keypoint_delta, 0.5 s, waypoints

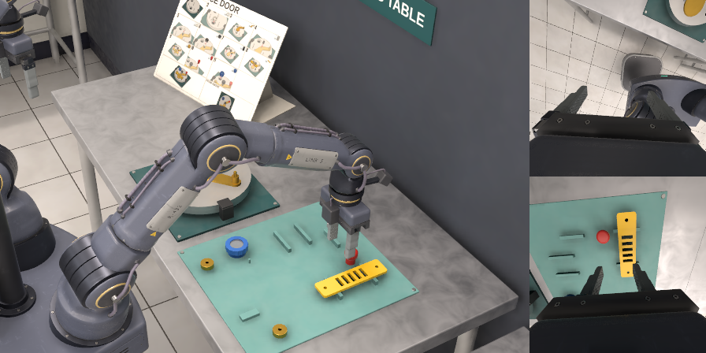R 167 1071 1201, -1 100 0, 50 1 -87, 54. L -537 863 1495, 0 100 0, 70 0 -72, 110. Base. Camera 1172, 0 60 80, 100 -1 0

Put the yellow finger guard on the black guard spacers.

R525540484502501498501499497 L500500500 B500500500
